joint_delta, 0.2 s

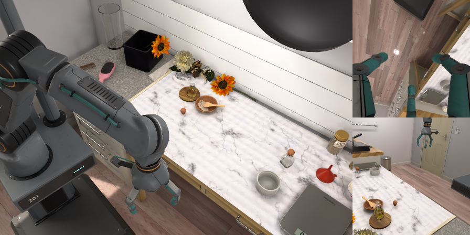R joints -22 27 87 -22 78 -90, 533 196 261, 0 1 -100, 0 100 1, 103, tips 0 -63 147, 50 29 147, -50 29 147. Torso joints 506. Camera 872 -20 1002, -50 45 -74, 67 74 0

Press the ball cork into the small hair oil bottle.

R461488539523461548481t500508500i490494500m510494500
